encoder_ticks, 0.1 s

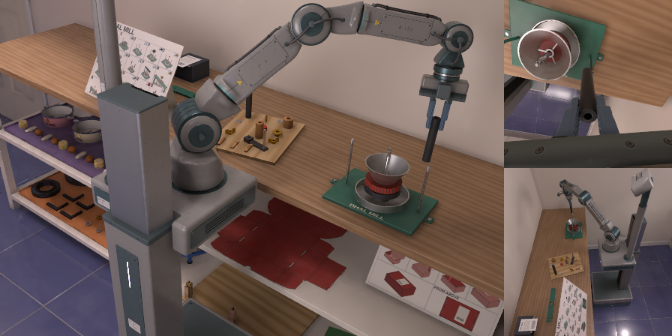R joints 36 44 -29 58 9 85 -78, 431 -493 286, -17 -6 -98, 33 -94 0, 21. Torso joints 592. Base. Camera -876 -844 929, 69 49 -53, 60 -80 4
2456,2546,1722,2702,2154,3017,1157,21,592,0,0,2048

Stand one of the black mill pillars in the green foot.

2469,2552,1723,2693,2155,3018,1149,0,592,0,0,2048
